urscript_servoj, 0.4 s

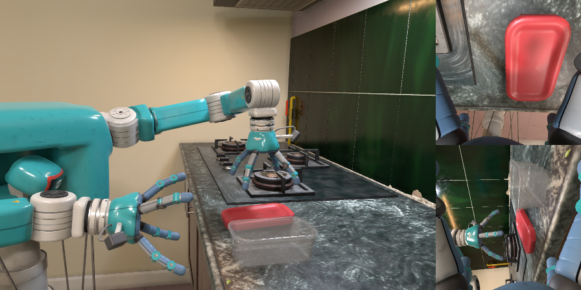R joints 81 25 -80 101 -11 -36 -41, 491 162 88, 54 83 -10, -63 32 -71, 126, tips 0 -86 115, 86 0 115, 0 86 115, -86 0 115. L joints 69 90 -51 101 -81 99 41, 432 459 92, 2 5 -100, 98 20 3, 126, tips 0 89 112, 88 0 114, 0 -88 114, -87 0 114. Torso joints 372. Camera 911 -165 317, -71 69 -18, 69 72 1
servoj([1.4215, 0.4323, -1.4039, 1.7692, -0.1846, -0.6221, -0.7194]) # right
rq_move(0) # right
set_thumb([0.000, -0.086, 0.115]) # right
set_index([0.086, 0.000, 0.115]) # right
set_middle([0.000, 0.086, 0.115]) # right
set_ring([-0.086, 0.000, 0.115]) # right
servoj([1.1990, 1.5720, -0.8921, 1.7690, -1.4218, 1.7260, 0.7167]) # left
rq_move(0) # left
set_thumb([0.000, 0.089, 0.112]) # left
set_index([0.088, 0.000, 0.114]) # left
set_middle([0.000, -0.088, 0.114]) # left
set_ring([-0.087, 0.000, 0.114]) # left
set_torso([0.372])

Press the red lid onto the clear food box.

set_index([0.086, 0.000, 0.114]) # right
servoj([1.2433, 1.4324, -0.9127, 1.7623, -1.4838, 1.7483, 0.8377]) # left
set_thumb([0.000, 0.091, 0.111]) # left
set_index([0.091, 0.000, 0.112]) # left
set_middle([0.000, -0.090, 0.111]) # left
set_ring([-0.091, 0.000, 0.111]) # left
